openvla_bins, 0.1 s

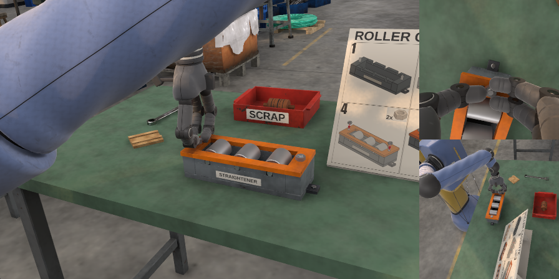R -27 4 915, 8 91 42, 32 -42 85, 3, tips 0 -15 158, 15 9 160, -15 12 161. Base. Camera 1306, -8 -90 -42

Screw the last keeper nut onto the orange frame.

128 128 128 128 128 128 1 128 127 128 128 129 128 128 130 129 128 128 128
